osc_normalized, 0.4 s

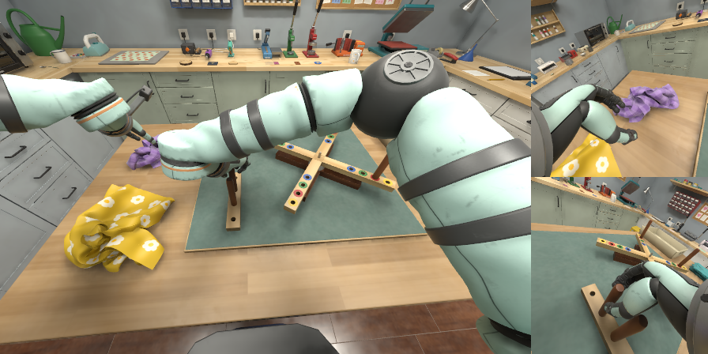R 519 54 112, 31 18 -93, 51 -86 0, 28, tips 13 19 104, 21 59 106, 6 59 106. L 610 290 164, 39 -22 -90, -50 -86 0, 43, tips 12 -12 105, 20 -67 106, 5 -67 105. Base. Head -5 37. Camera 176 -5 455, 68 -7 -73, -8 -100 2

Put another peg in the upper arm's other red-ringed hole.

[-0.006, 0.002, 0.002, 0.000, 0.000, 0.000, 0.69, 0.001, 0.022, 0.002, -0.001, -0.027, 0.002, 0.000, -0.029, 0.002, 0.000, 0.000, 0.000, 0.000, 0.000, 0.000, -0.06, 0.000, 0.000, 0.000, 0.000, 0.000, 0.000, 0.000, 0.000, 0.000, 0.000, 0.000, 0.000, 0.000, 0.000]
